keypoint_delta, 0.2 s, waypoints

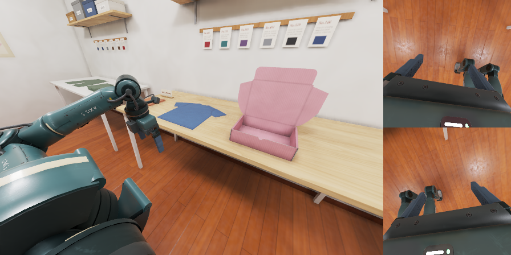R 457 274 -151, 12 98 13, 75 0 -67, 110. L -153 287 388, 11 99 12, 75 0 -66, 110. Base. Head 42 30. Camera 1200, 0 50 87, 100 0 0

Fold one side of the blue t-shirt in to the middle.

R500500500 L500500500 B503506501
